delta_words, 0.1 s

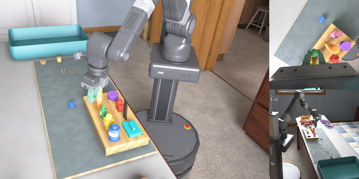R -119 542 751, -14 99 6, 42 0 91, 22. Base. Camera 1400, 4 55 83, 100 -8 0

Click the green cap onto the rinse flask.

R right 33 down 15 away 7 tipaway 1 tipleft 3 close 11 B500500500
